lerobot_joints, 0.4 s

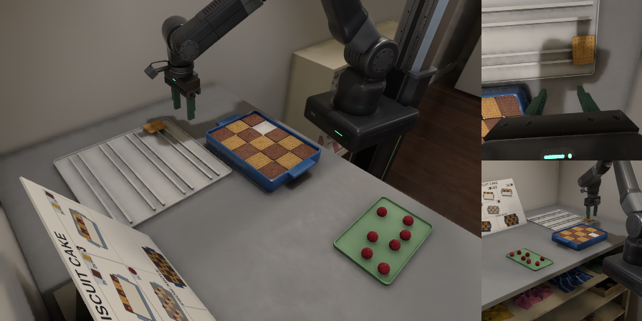R joints 9 49 75 -3 56 -20, 611 -162 923, 0 -5 -100, 23 -97 5, 60. Torso joints 487. Base. Camera 885 628 1419, -40 -66 -64, -87 49 4
{"j1.pos": 8.9, "j2.pos": 49.2, "j3.pos": 74.7, "j4.pos": -3.1, "j5.pos": 55.5, "j6.pos": -20.2, "grip.pos": 55, "t1.pos": 487.4, "forward.pos": 0.0, "left.pos": 0.0, "turn_left.pos": 0.0}

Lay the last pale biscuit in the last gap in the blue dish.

{"j1.pos": 11.9, "j2.pos": 60.1, "j3.pos": 54.6, "j4.pos": -0.3, "j5.pos": 65.4, "j6.pos": -25.4, "grip.pos": 55, "t1.pos": 487.4, "forward.pos": 0.1, "left.pos": 0.0, "turn_left.pos": 0.0}
